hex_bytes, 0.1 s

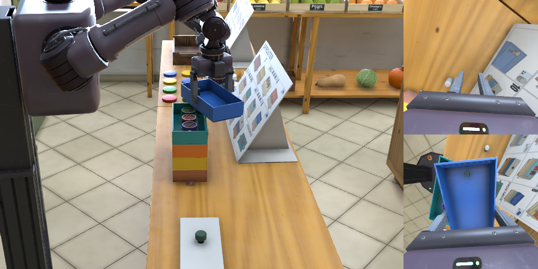R 38 614 1458, 0 100 -1, 88 0 47, 99. L 65 783 1722, 0 100 0, 89 0 45, 33. Base. Camera 840, 1 45 89, 100 -2 0

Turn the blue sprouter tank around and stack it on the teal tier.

85E7D27F980D809959338800800800800800800B24800800800
